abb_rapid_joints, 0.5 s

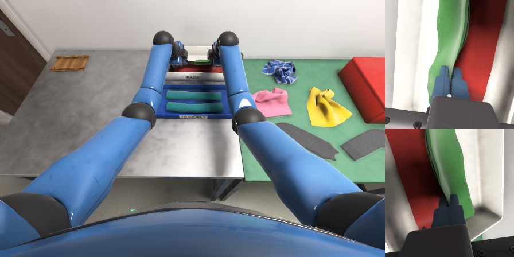R joints -8 49 59 2 -74 -84, 809 -102 59, 55 12 -83, 83 1 55, 3. L joints -10 52 52 12 -70 -89, 812 42 59, 52 -29 -81, -83 5 -55, 6. Torso joints 577. Base. Head 0 60. Camera 97 0 636, 50 0 -87, 0 -100 0
T_ROB_R: MoveAbsJ [-8.2,49.2,58.5,2.5,-73.5,-84.2], vmax, fine, tool0;
T_ROB_R: g_MoveTo 3.0;
T_ROB_L: MoveAbsJ [-9.9,52.1,52.0,12.3,-69.8,-88.7], vmax, fine, tool0;
T_ROB_L: g_MoveTo 6.3;
Set_torso [577.2];
Set_base [0.0,0.0,0.0];
Set_head [-0.1,60.2];

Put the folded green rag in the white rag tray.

T_ROB_R: MoveAbsJ [-8.1,46.4,61.4,2.6,-74.5,-84.2], vmax, fine, tool0;
T_ROB_R: g_MoveTo 0.0;
T_ROB_L: MoveAbsJ [-10.3,49.3,55.0,12.1,-70.8,-88.0], vmax, fine, tool0;
T_ROB_L: g_MoveTo 0.0;
Set_base [0.1,-0.2,0.0];
